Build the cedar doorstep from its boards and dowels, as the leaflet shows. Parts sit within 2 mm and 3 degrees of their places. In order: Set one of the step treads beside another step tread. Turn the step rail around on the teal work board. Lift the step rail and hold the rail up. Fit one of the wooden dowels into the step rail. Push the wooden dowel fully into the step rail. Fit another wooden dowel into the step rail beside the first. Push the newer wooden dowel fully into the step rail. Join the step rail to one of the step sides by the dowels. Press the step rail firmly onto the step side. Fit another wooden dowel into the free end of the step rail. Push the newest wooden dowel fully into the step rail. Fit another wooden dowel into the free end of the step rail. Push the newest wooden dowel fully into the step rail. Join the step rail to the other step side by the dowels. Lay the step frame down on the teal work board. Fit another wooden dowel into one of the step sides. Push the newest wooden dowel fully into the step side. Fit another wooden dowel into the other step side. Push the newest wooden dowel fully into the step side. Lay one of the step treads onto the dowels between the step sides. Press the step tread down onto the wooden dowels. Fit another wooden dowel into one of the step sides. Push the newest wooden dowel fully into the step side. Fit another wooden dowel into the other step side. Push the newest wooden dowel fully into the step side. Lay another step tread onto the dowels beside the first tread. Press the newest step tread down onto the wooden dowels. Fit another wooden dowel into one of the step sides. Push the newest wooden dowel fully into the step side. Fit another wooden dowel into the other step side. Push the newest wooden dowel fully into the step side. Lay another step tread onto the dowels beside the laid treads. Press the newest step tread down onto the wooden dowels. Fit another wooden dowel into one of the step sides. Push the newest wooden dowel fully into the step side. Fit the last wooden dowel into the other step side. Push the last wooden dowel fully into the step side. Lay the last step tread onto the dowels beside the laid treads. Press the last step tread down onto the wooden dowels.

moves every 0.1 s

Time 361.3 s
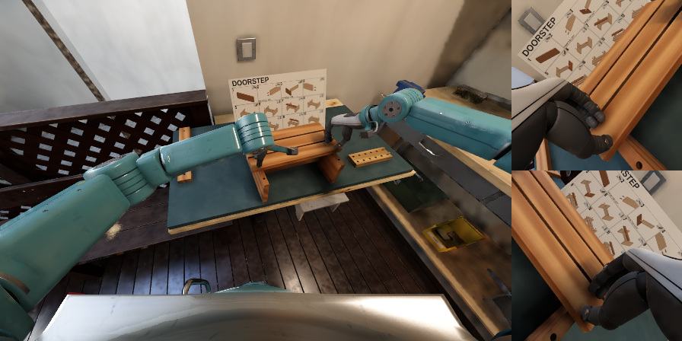C551 R570603365500600502447499585022t514529624i521565625m504565625e617547283 L504603344501600501504501400022t514471624i521434626m504435625e434570301 E500552

Rt502508498i500495498m500497499 Lt502501501
Rt502512497i500492498m500496499
Rt502510498i500494499
R501520502499499500500t502512497i500495499m500497499
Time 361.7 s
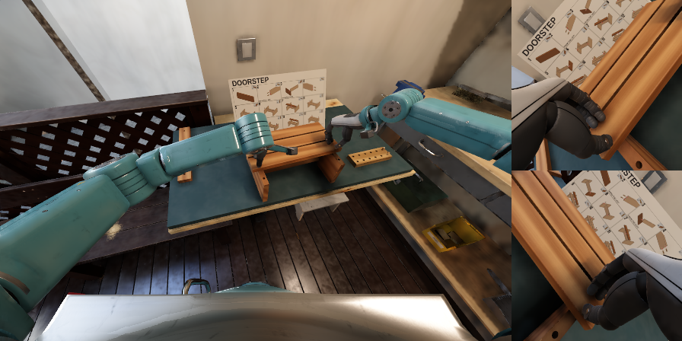C551 R571604365500600501447499585015t514531623i521559624m504563624e617547283 L503603345501600501504501400022t514471624i521434626m504435625e434570301 E500552

Rt502510498i500498499 Lt502502501
Rt502508499i500501500m501500500 Li500502499
R500518503t502505500i500503501m500502501 L500518502t503506501i500499499m500497500
R499511503t501502501i500506502m500504501 L500511502t503511501i500494499m500493500
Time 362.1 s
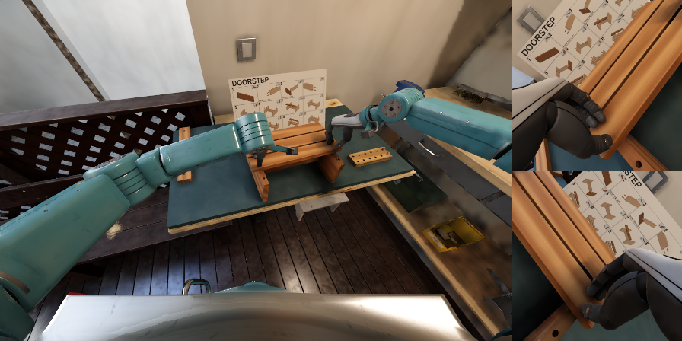C551 R571604365500600500447500585013t514532623i521558624m504561624e617547283 L503603344501600501503501400021t514470623i521434625m504434625e434570301 E500552

R500502503t501495501i500510501m500508501 L499502502t503513501i500492500m500492500
R500488503t501490501i500513501m500510501 L500488501t503514502i500492501m500492501
R500475501t500490501i500512501m500508501 L500475500t502511501i500494501m500494501
R499472499t500493501e502486499 L500472499t499500500i500499500m500499500e502483507
